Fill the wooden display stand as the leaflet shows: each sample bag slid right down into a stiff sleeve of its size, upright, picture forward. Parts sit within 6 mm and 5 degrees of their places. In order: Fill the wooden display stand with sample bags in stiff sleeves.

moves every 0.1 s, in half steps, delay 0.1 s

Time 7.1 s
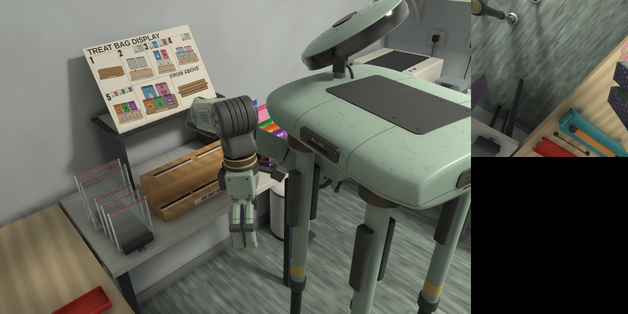C531 R500631393508599489484491402120e474608479

R493500506500504500460
R487500512498508499460
R476498525496516499460
R465498536497524497460
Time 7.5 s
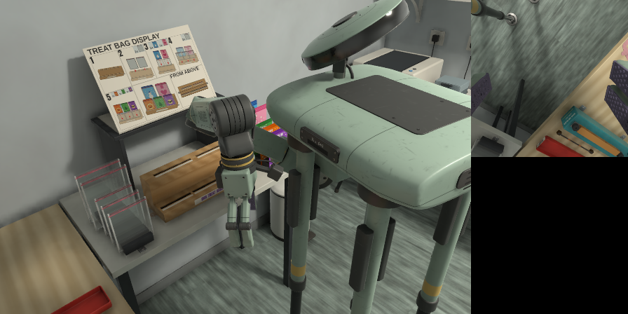C531 R497631396507599488477490403108e473609483

R455496545495530496460
R449496551495534496460
R447496557495538496460
R447496557494538498460
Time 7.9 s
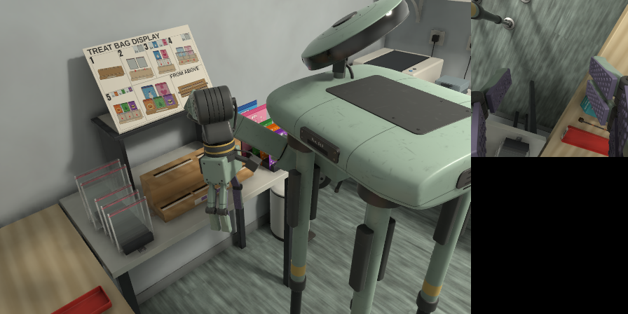C531 R486631406507598482454487412072e474611498

R445496556494536498460
R445496554495536496468
R445496554495536496500
R445498556495536496500
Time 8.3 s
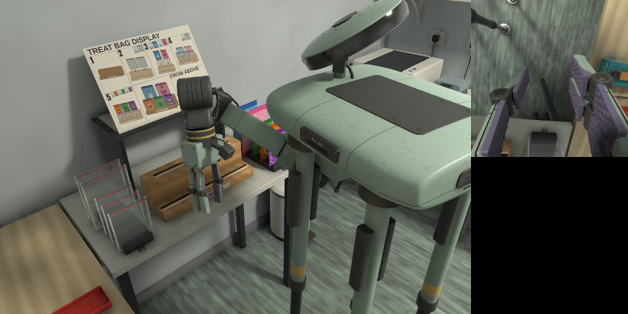C531 R474630418503597476431485429035e477613513

R447498557494536498500
R445496554494538498500
R445496554495538496500
R447496555495536496500
